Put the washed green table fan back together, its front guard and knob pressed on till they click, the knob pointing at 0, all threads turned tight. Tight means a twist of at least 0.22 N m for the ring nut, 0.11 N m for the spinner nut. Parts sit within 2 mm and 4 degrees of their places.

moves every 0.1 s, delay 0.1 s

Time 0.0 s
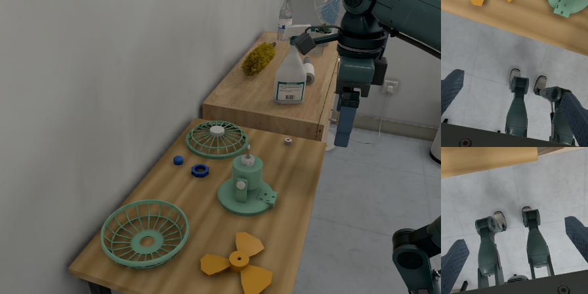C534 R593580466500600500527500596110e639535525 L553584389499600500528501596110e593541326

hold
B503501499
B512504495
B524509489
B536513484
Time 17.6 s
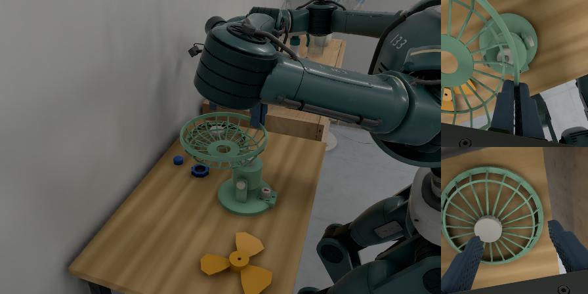C534 R500634505500600500533500595074e572575524 L522608430499600500585501553004e505545358

L527503521e500491533
L524506518500500500500
L516513512
L508518506
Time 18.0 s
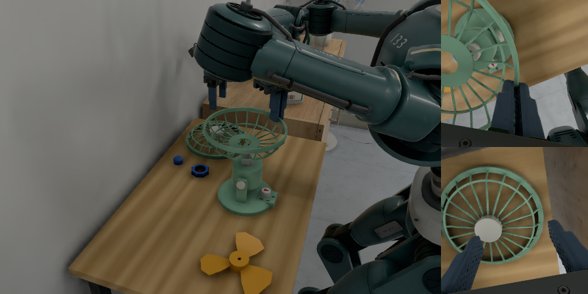C534 R500634505500600500533500595074e572575524 L534609439499600500585501553004e504542372

L503521502
L501521500
L500518500
L500515500
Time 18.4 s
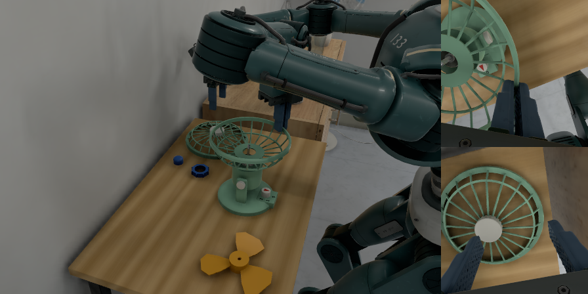C534 R500634505500600500533500595074e572575524 L536617441500600500585501553004e503546376

L500513500
L500511500
L500506500
L500502500
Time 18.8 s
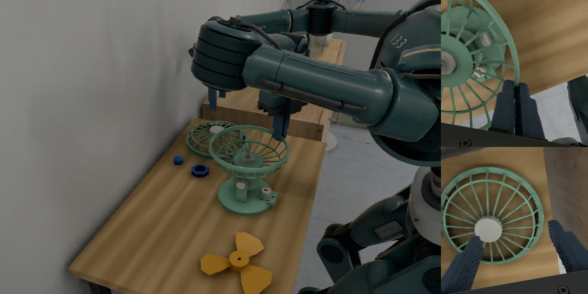C534 R500634505500600500533500595074e572575524 L536624441499600500585501553004e502549377

hold
hold
L500500500499500500513
hold
L500499500500500500500
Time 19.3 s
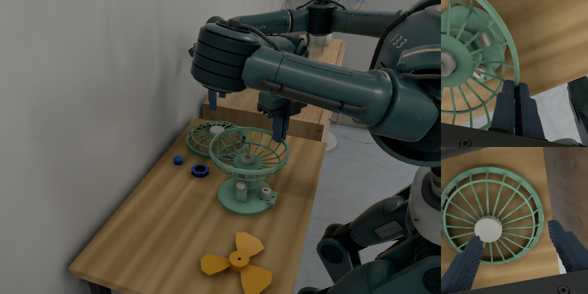C534 R500634505500600500533500595074e572575524 L536624441499600499585501553004e502550377

hold
hold
L500500500
hold
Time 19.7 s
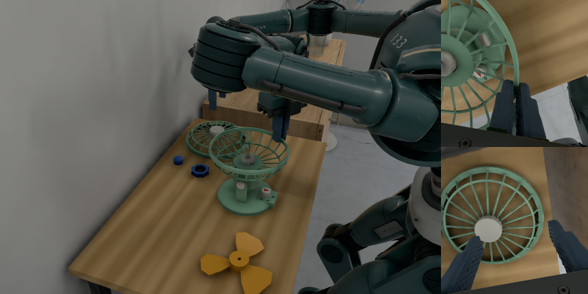C534 R500634505500600500533500595074e572575524 L536624441499600500585501553010e502550377

hold
L500497500500499500500
L500484500500495500500e503488497
L499469500500487500540e506479494
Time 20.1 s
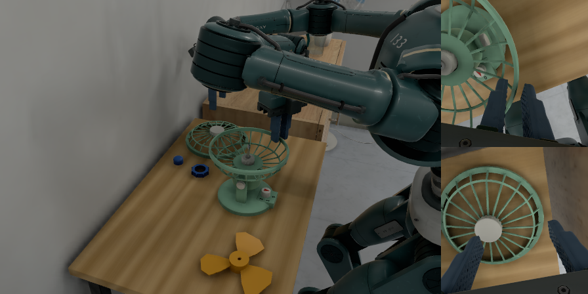C534 R500634505500600500533500595074e572575524 L536623441499600499584501554017e502550377

L497455501500470500540e509473491
L494445502500454500540e512468489
L489442503500447500540e515467490
L481444505499445500540e515470490
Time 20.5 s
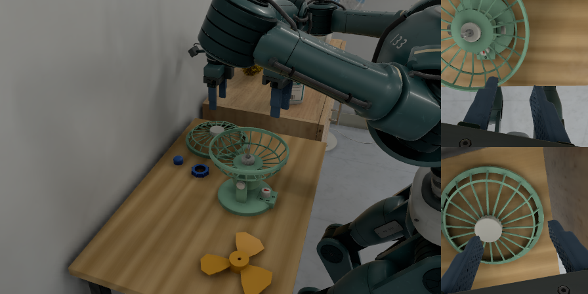C534 R500634505500600500533500595074e572575524 L534603441499600500547500588042e506538373

L472453508499447500533e513476494
L464467509500451500500e509484498
L457485511500453501500e505492503
L455504511500454501500e501499508
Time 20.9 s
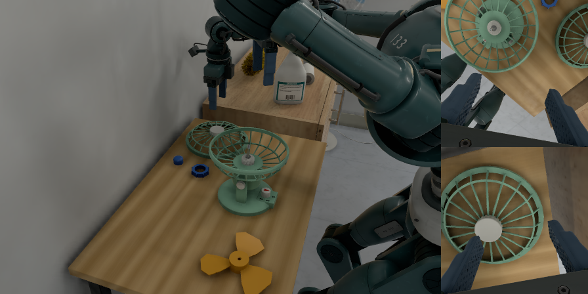C534 R500634505500600500533500595074e572575524 L522584445500600500472500596078e511528370

L454522512500451500500e497505512
L456536511500447501500
L461546510500445501500
L468551509500446501500
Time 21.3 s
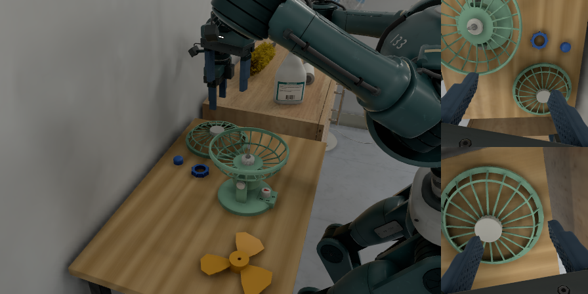C534 R500634505500600500533500595074e572575524 L503595449500600500414500550080e511529375

L473556507500445501500e493517519
L479558505500445501500e494517520
L484559504500445501500e492525517
L487561503500445501500e489535513
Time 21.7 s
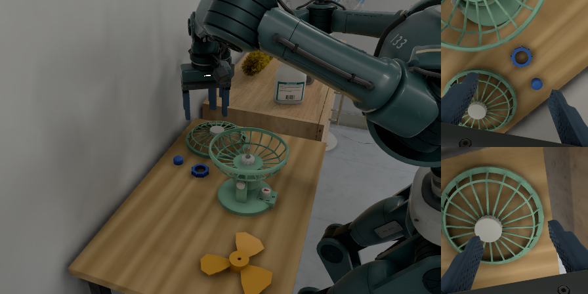C534 R500634505500600500533500595074e572575524 L492618452499600499405499470080e508537383

L491558502500448500500e490537510
L496552501501453500500e492534508
L499539501501465501500e494529504
L500525500500477501500
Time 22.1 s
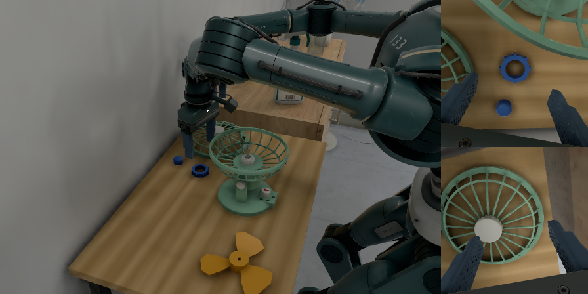C534 R500634505500600500533500595074e572575524 L488642453500600500448500414080e504552388

L500511500500489500500
hold
L500500500
hold
L500502500
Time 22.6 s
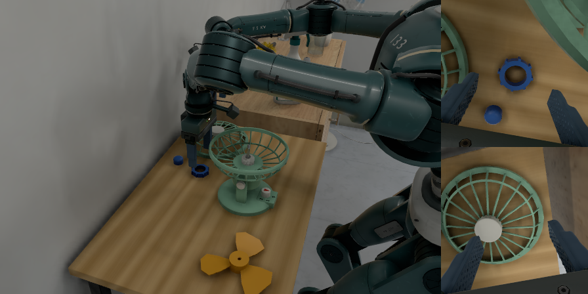C534 R500634505500600500533500595074e572575524 L488646453500600500461500408080e503556389

L500511500
L501520499
L501522499
L500520500500499501483e499515502
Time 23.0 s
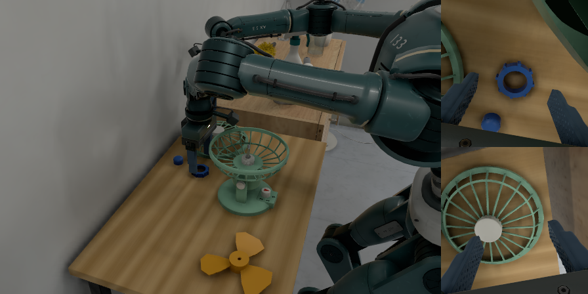C534 R500634505500600500533500595074e572575524 L488652453500600500461500408080e503559390

L500516500
L500512500500500500500
L500506500
hold
